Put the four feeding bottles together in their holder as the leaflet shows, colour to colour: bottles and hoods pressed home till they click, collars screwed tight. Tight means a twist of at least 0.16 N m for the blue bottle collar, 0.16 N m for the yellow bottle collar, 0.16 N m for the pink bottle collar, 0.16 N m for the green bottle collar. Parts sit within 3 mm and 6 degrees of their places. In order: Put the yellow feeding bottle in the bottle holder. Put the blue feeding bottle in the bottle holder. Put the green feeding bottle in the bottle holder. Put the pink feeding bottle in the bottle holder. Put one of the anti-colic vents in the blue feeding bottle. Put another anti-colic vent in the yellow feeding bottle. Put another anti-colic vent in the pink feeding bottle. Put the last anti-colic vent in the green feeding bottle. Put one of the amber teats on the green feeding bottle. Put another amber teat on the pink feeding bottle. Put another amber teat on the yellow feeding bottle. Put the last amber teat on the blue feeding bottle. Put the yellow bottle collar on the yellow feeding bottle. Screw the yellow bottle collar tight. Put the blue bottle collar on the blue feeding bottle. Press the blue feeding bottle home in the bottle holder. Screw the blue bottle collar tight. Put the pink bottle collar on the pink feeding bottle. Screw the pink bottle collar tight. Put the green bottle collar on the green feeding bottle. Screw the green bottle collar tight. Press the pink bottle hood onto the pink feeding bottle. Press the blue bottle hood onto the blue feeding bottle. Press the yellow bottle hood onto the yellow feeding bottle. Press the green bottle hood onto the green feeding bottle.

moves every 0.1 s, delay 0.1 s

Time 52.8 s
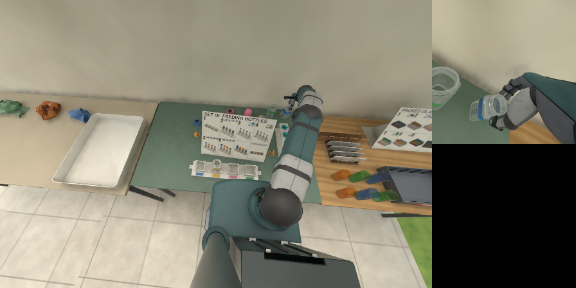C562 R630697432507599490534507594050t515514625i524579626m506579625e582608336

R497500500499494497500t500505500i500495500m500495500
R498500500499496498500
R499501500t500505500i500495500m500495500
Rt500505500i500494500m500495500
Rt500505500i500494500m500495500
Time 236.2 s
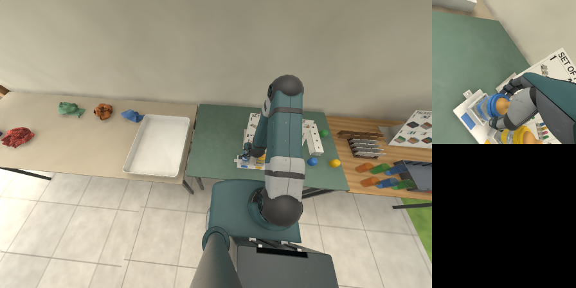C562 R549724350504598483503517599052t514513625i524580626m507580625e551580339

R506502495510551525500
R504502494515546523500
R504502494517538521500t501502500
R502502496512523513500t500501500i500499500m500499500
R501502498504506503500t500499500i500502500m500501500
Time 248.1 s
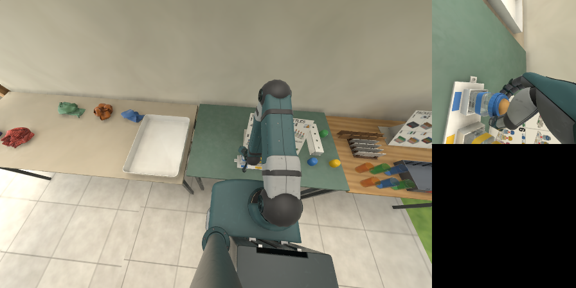C562 R549725349544589510445517582052t515514625i524581626m506581625e546585342

R506499504492549526500m500496500
R507499502497552526500
R507500499501553525500
R506501496506552525500
R506501495511550524500
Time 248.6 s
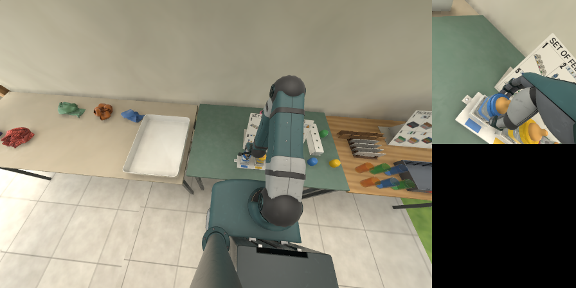C562 R550725350492598484521517596052t515514625i524581626m507581625e553581339

R505502493515546523500
R504503492517538521500m500498500
R502503494512523513500t500501500i499500500m500499500
R500502497504506503500t500499500i500501500m500501500
R499500502493486492500t500496500i500503500m500503500
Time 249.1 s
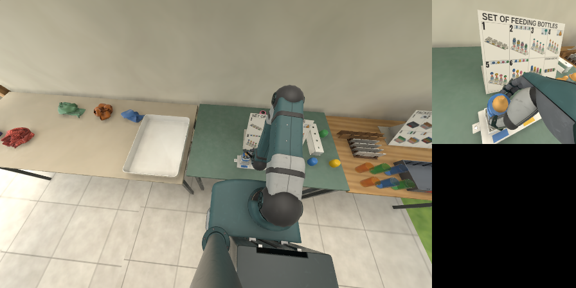C562 R550725349457587526575518563052t516514625i524581626m507582626e558592342

R497498505485470483500i500503500m500503500
R496496506484458478500i500502500
R495497505486451476500m499500500
R494498503491448475500
R493499502495447475500t500499500m500499500
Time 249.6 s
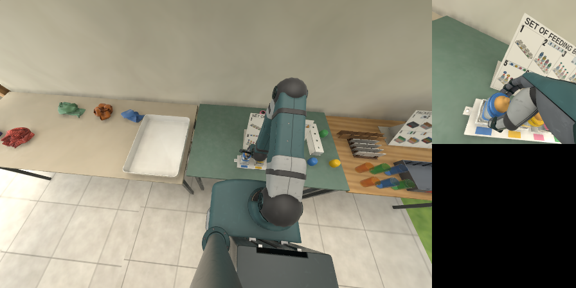C562 R550725349482598489536517592059t515511625i524584626m507585626e555582340

R493500499500447475500
R493501497505449474500
R494501495509454474500
R496501496511461477500
R497501497508477485500
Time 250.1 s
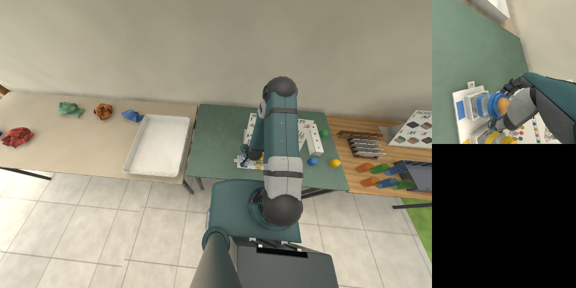C562 R549725349538593502455517587059t515510625i524584626m506584626e547583341

hold
R500500499501499499500
hold
hold
R500501500t500504500i500496500m500495500
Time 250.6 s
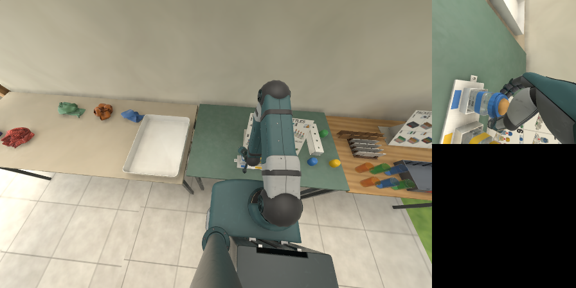C562 R549725349547586517439518578059t515510625i524584626m506584626e545587342

R500501501499502502500
R502501503494515510500m500495500
R504499504489531519500t500503500i500501500m500500499
R505499504490543525500t500499500i500500499m500499500
R506499503493549526500t500502499i499498499m500497499
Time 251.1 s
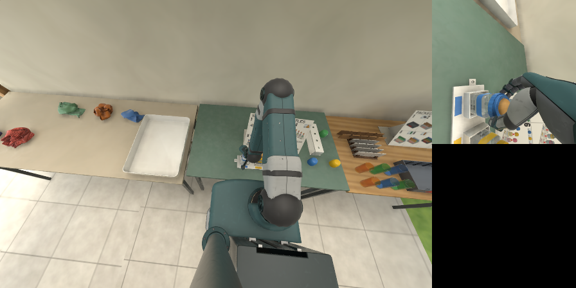C562 R549725349537593501455517588053t515513625i524582626m507581626e547583341

R507499502497552526500
R507499500501553525500
R507500497506553525500t500502500
R506501494511551524500
R505502493515546523500
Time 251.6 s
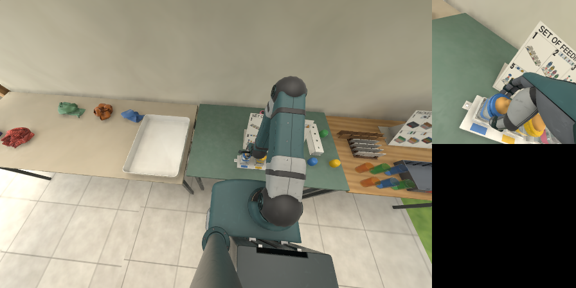C562 R550725350481598489537517591052t515514624i523581625m507581625e554582340

R504503493517538520500m500498500
R502503494512523513500t500501500i500499500m500499500
R500502497504506503500t500499500i500501500m500501500
R499500502493486492500t500496500i500504500m500503500
R498498504485470483500i500503500
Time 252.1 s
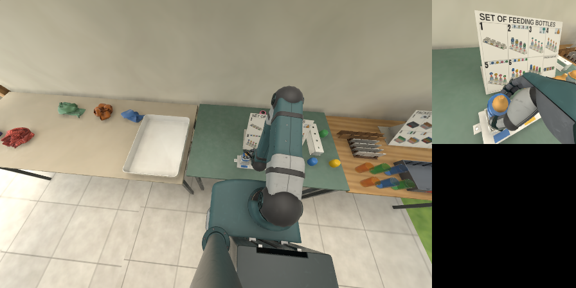C562 R550725349458587526575518564052t515514624i524581625m507582625e558593342

R496497506484458478500
R495497505487451476500
R494498503491448475500
R493499502495448475500
R493500500500448475500
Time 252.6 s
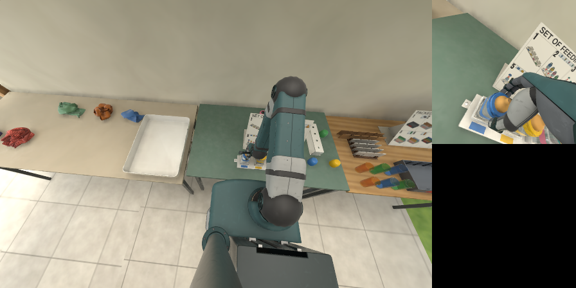C562 R550725349494599484518517597059t515510624i524584625m507584625e553581340

R493500497505449474500
R494501495509454475500m499500500
R495502495511462477500t500506500i500494500m499495500
R497502497508477486500
R499501500502494496500i500495500m500495500
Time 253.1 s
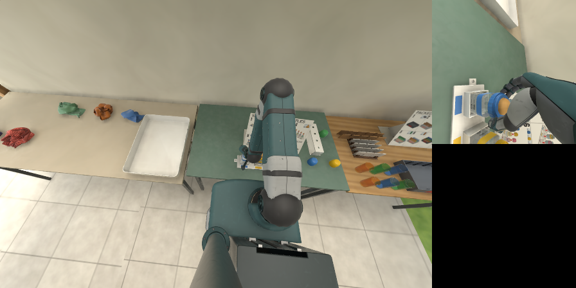C562 R549725349544589511445517581056t515511624i524583625m506583625e545585342

R502500502495514509500t500499500i500501500m500501500
R504500504490531519500t500503500i500499500m500499500
R505499504490543525500
R506499503492549526500t501503500
R507500502497551526500
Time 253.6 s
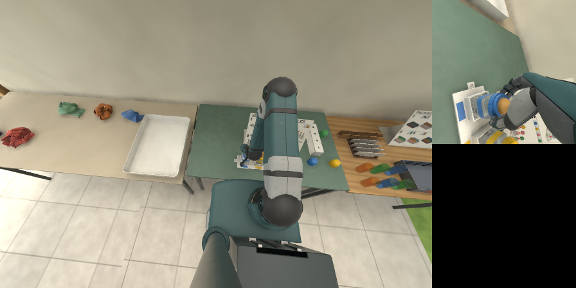C562 R549725349527596492470517594052t514514624i524581625m506581625e548582341

R507500499502553525500
R507501497506553525500
R506501495510551524500
R504502494515545523500t502502500
R503503493517538520500t501502500m500498500
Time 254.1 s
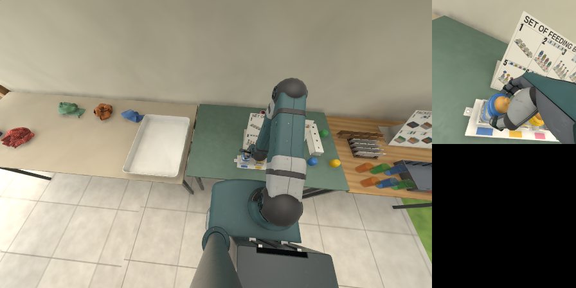C562 R550725349471596498552518583051t515515624i524581625m506581625e556584340

R502503494512523513500t500501500i500499500m500499500
R501502498504506503500t499499500i500501500m500501500
R499500502493486492500t499496500i500503500m500503500
R498498504485470483500i500503500
R496496506484458478500i500502500
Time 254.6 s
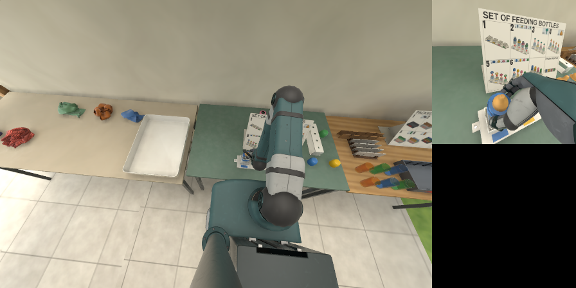C562 R550726349460590519571518568055t515513624i524583625m506583625e558591342

R495497505487451476500t500498500m500499500
R494498503491448475500m500499500
R493499502495447475500
R493500500500447475500
R493500497505449474500i500499500
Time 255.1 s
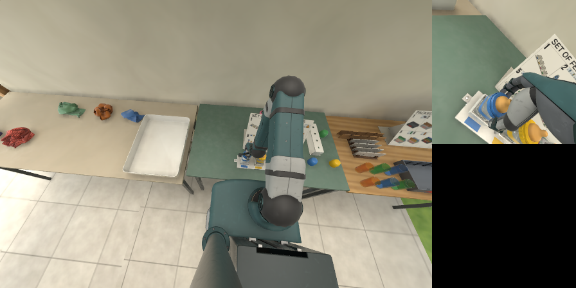C562 R550725349506598483501517598059t515510624i524584625m506584625e551581340

R494501495509454475500
R495502495511462477500
R497501497508477485500
R499500499
R500500500501499499500
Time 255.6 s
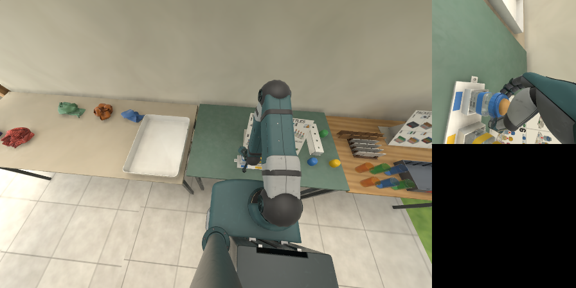C562 R549725349547587516440518578059t515510624i524584625m506584625e545587342

hold
hold
Rt501505500i500495500m500495500
hold
R500501500i500495500m500495500
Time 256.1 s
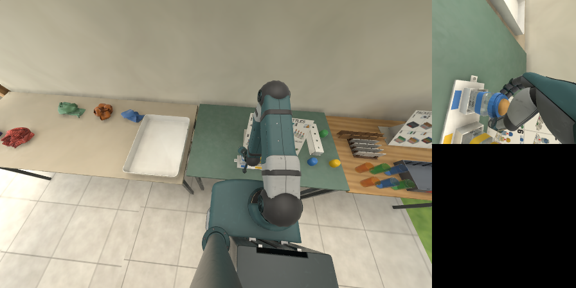C562 R549725349547586517439518578054t515512624i524582625m506581625e545587343

Rt500504500i499500500m501500500
Rt500501500i499499500m500499500
Rt500503500i500498500
R501500500499502502500m500498500
R502500502494515510500
R504500504490531519500
R506499504490543525500t502502500
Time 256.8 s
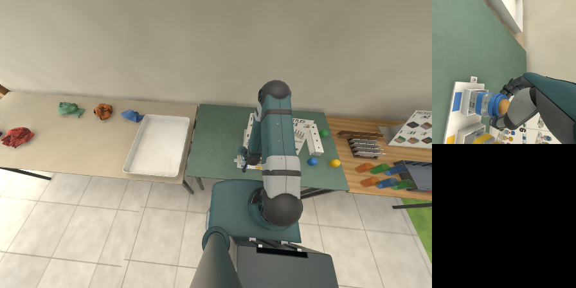C562 R549725349544589510445517582051t514514625i524581625m506580626e546586342

R506499503492549526500
R507500501497551526500
R507500499502552525500
R506501497506553525500
R506502495511551525500
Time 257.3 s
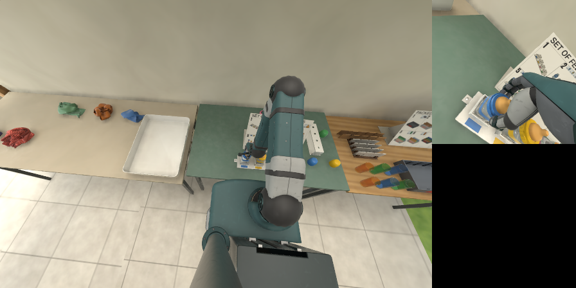C562 R550725350492598484521517596051t515514625i524581625m507581626e553581340

R505503493515546523500
R504503492517538520500i500499500
R502502495512523513500t500501500m500499500
R500502498504506503500t499499500i500501500m500501500
R498500501493486492500t499496500i500503500m500503500
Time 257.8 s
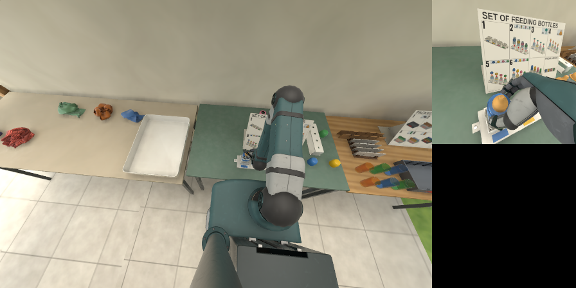C562 R550726349457587525575518563051t516514625i524580625m507581626e558593342

R497498504485470483500i500504500m500503500
R496497506484458478500m500502500
R495497506487451476500
R494498504491448475500t500499500
R494499502495447475500m500499500
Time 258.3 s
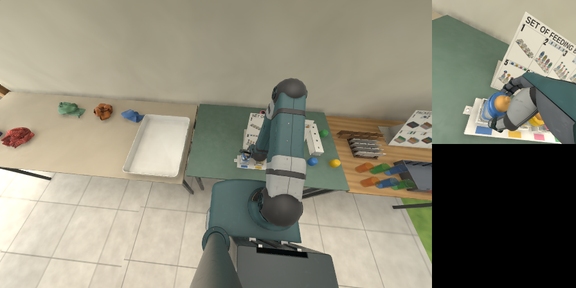C562 R550726349482598489536517592059t515511625i525584625m507585626e555583340

R493500499500447475500i499500500
R493500497505449474500
R494501495509454475500
R495502495511461477500t500504500i500495500m500495500
R497502497508477486500
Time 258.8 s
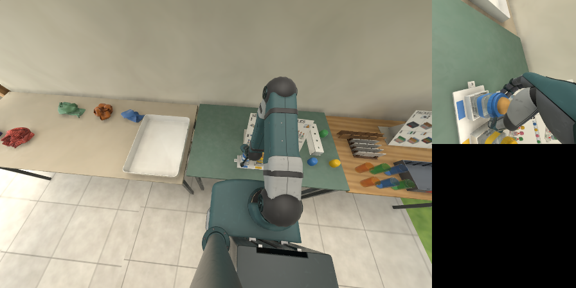C562 R549725349538593502454517587059t515510625i524584625m507584626e547584341

R500501499503494496500t500504500i500495500m500494500
R502500502495514509500t500504500i500501500m500500499
R504500504490531519500t500504500
R505499504490543525500t500501500i500499500m500498500
R506499503492549526500t501502500i500497500m500496500
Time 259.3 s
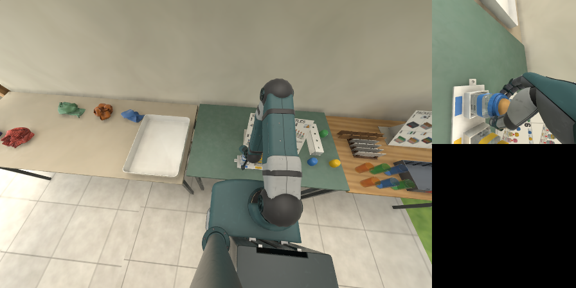C562 R549726349537593501455517588052t514514625i524582626m507581625e547584341

R507500502497552526500
R507500499501553525500
R506501497506552525500
R506501495511551524500
R505502493515546523500t502502500
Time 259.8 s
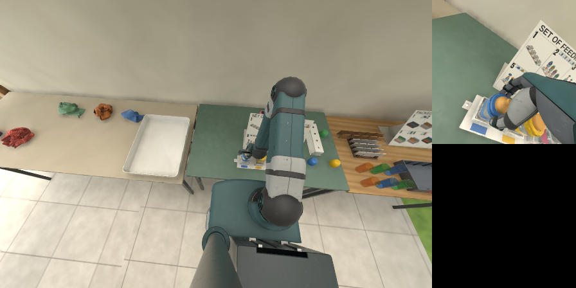C562 R550726350481598490537517591051t514514625i524581626m507581625e554583340

R504503492517539521500t501502500i500499500m500497500
R502503494512523513500t500501500m500499500
R500502498504506503500t499499500i500501500m500501500
R498500502493486492500t499496500i500503500m500503500
R497498504485470483500i500504500m500503500
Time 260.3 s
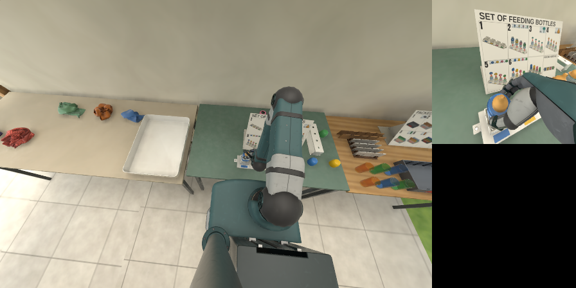C562 R550726349458587526575518564052t515514625i524581626m507582626e558593343

R496497506484458478500i500502500
R495497505487451476500
R494498503491448475500t500499500
R493499502495447475500
R493500500500448475500t501499500m499500500
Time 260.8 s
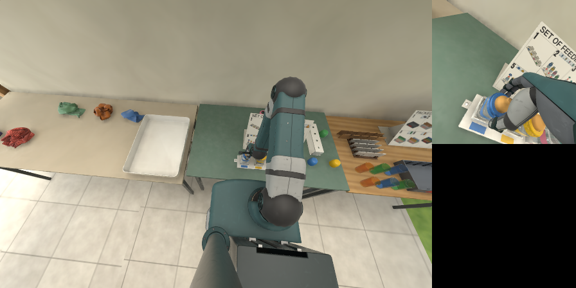C562 R550726349493599484519517597059t514510625i524584626m507584626e553582340

R493500497505449474500
R494501495509453474500
R496502495511461477500
R497501497508477486500
hold
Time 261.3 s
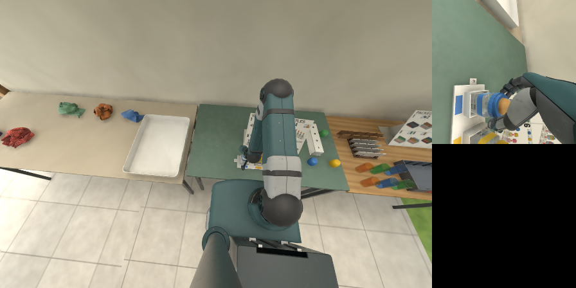C562 R549725349542591507449517584060t515510625i524584626m506584626e545586342

R500500500501499499500
hold
hold
R500501500t500503500i499496500m500495500
R500501500499503502500
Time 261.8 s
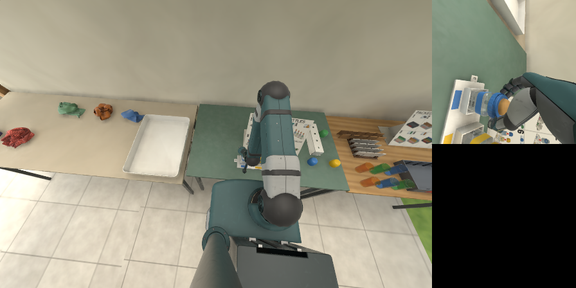C562 R549725349548586517439518577059t515510625i524584626m506584626e545588343

R502500502494516510500t500503500i500495500m500495500
R504499504489531519500t500504500i500501500m500499500
R505499505490542524500
R506499503493549526500t500504500
R507499502497552526500t500501499i500498499m500498499
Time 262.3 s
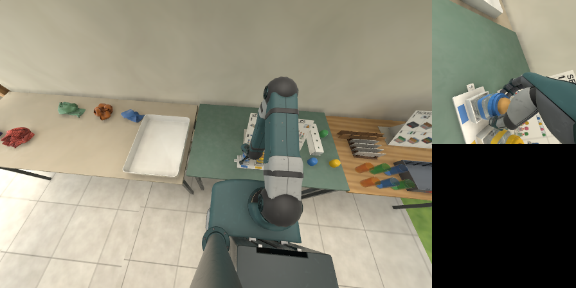C562 R549726350522597488477517596053t515514625i524582626m506581626e548583341

R507500500501552525500t501502499m500497499
R507501497506552524500i500497500m500496500
R506501495511551525500
R505502493515546523500m500497500
R504503493517539521500i500499500
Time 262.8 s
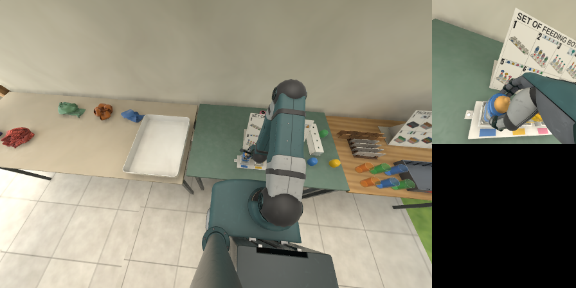C562 R550726350467594504558517579051t515515624i524581625m506581626e556585341

R502503494512523513500t500501500m500499500
R500502498504506503500t500499500i500502500m500501500
R499500502493486492500t500496500i500504500m500503500
R498497505485470483500m500503500
R496496506484458478500i500501500
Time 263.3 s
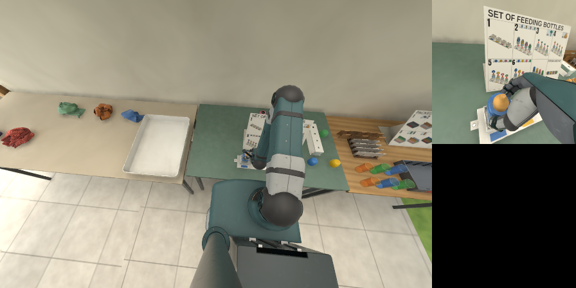C562 R550726349462591514567517572056t515512624i524584625m506583626e558591342

R495497505487451476500t500498500m500501500
R494499503491448475500m500499500
R493499501495447475500m500499500
R493500499500448475500
R493500498505449474500
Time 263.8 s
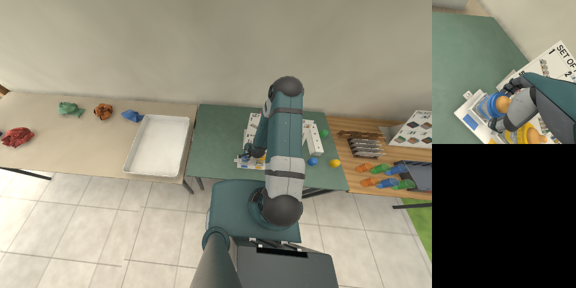C562 R550726349512598484492517598059t515510624i524584625m506584626e552581340

R494501496509453474500
R495502495511461477500t500506501i500495500m500495500
R497502497508477486500
R500501499502494496500t500505500i500495500m500494500
R502500502495514509500t500499500i499500500m500499500
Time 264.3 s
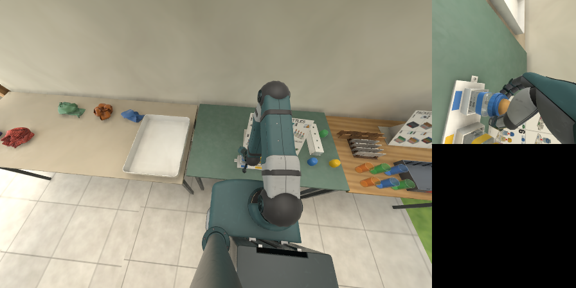C562 R549726349547587517440518578052t516514625i524581626m506580626e545588343

R503500504490531519500t500502499i499498500m500498499
R505499504490543525500
R506499503492550526500t500504500i500498500
R507500501497552526500
R507500499501553525500t501502500
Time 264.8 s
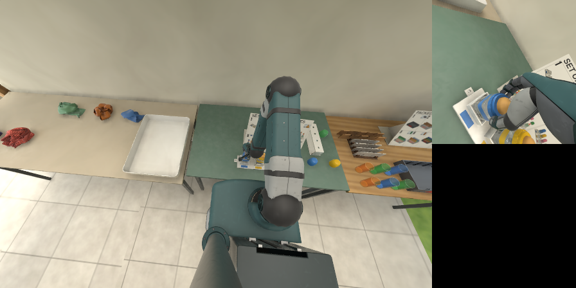C562 R549726350510598483494517598051t515514624i524581626m506581625e550582340

R507501497506553525500
R506502495511551524500
R505502493515546523500
R504502492517538520500i500499500
R503502494512523513500t500501500m500499500
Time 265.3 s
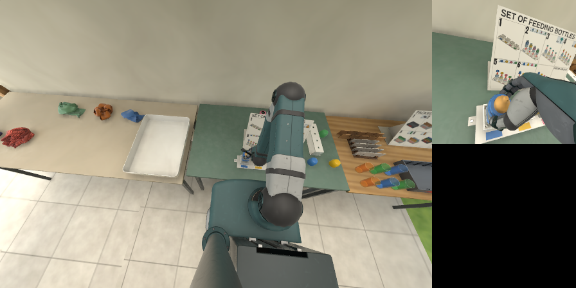C562 R550726349461591514568518571051t515514624i524580626m507582625e557588341

Rt500499500i500501500m500501500
R501501499t499496500i500503500m500503500
Rm500503500
hold
R500500500499497498500t500498500m499500500
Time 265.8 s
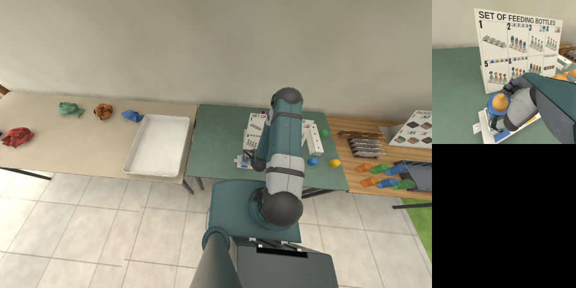C562 R550727349457586527576518563058t515511624i524583626m507584625e558594343

R498498503492485491500m500499500
R497497506485470483500
R496497506484458478500
R495497505487451476500
R495498503491449476500
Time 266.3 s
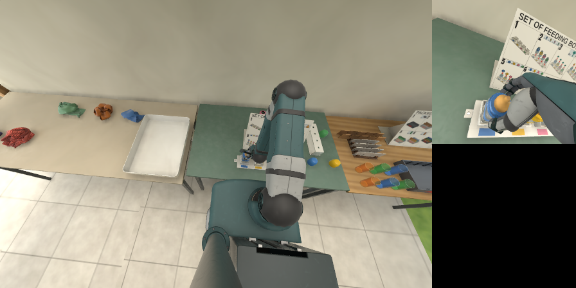C562 R550726349477597493543517589059t515510624i524584626m507584625e556585341

R494499501495448475500
R493500499500447475500
R493500498505449474500
R494501496509454475500
R495502495511461477500t500505500i500495500m500495500
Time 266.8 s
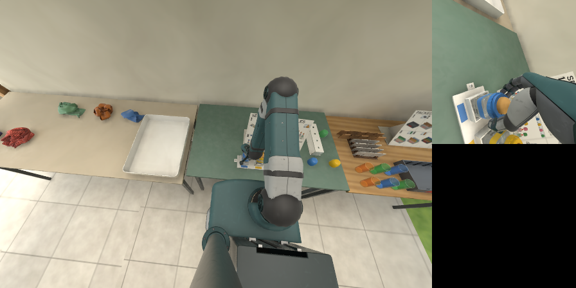C562 R549726349534594497461517590059t515510624i524584626m507584625e548583341

R497502497508477485500
Rt500505500i500495500m500495500
R500501499501499499500t500504500i500501500m500501500
R500500499500500500500t500501500i499499500m500499500
Rt501502500i499498500m500498500
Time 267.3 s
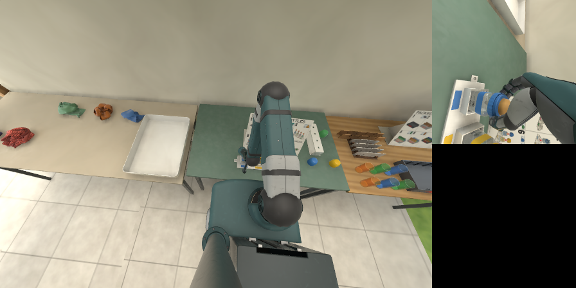C562 R549726349548586517439518578052t515514624i524582626m507581626e545588343

R500500500499502501500i500496500
R501500501497509506500
R502500502495519512500
R504500503494529518500i500498499
R505499504494537522500t501503500
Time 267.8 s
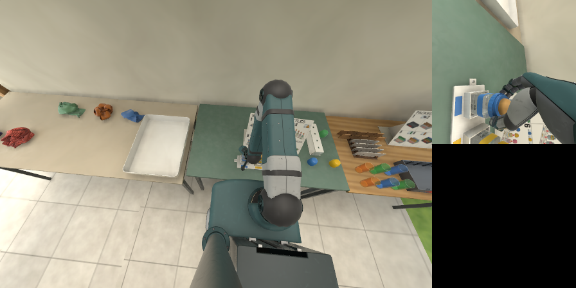C562 R549726349539592505453516587051t514514624i524580626m507580626e546586342

R505499503497540523500m499497499
R506499501500539521500
R505500500502532517500
R504500499503524512500
R503500499502513506500
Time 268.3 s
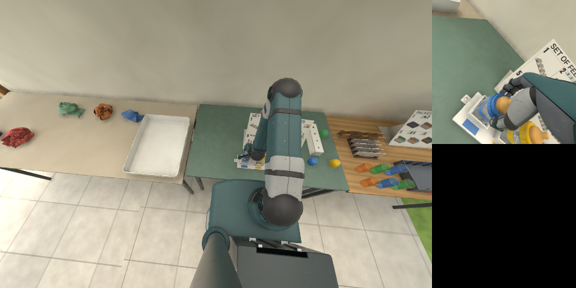C562 R549726350502599489507511599051t514514624i524580625m506580625e552583341

R502500500501504502500
Rt503503500
hold
hold
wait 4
R502500499500503502500t503507499i499497500m500496499
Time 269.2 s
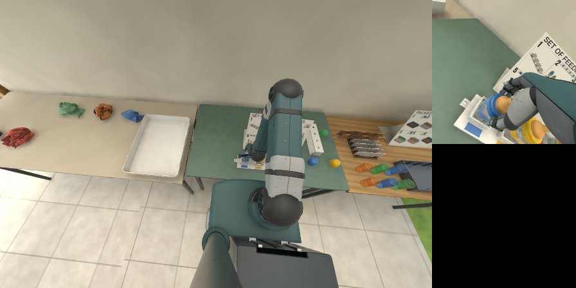C562 R550726350496599491517510598051t514513625i524580625m506580625e553584341

R502501499501507504500t503512499i499495500m500494499
R503501499502513507500t503512499m500493499
R503502499503518510500t503513499i499494500
R504502498505522512500m500493499
R504502497506523513500
